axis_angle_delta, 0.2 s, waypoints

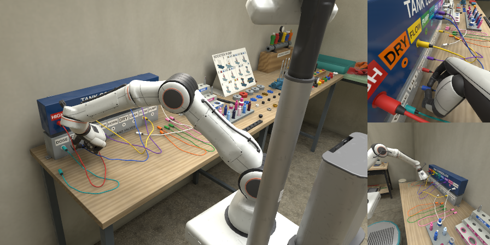R 776 277 41, 49 25 -84, 11 -97 -22, 0, tips 24 52 154, 26 80 156, 9 64 89, -14 61 79, -31 60 72. Base. Camera -294 652 746, 66 -60 -46, -65 -76 6

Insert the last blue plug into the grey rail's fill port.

position: 1.2 0.1 0.0; rotation: -0.05 0.16 -0.99 0.5; thumb: 0.2 1.1 -0.5; index: 0.2 -1.1 -0.6; middle: 0.0 0.0 0.0; ring: 0.0 0.0 0.0; little: 0.1 0.0 0.0
base: 0.0 0.0 0.0
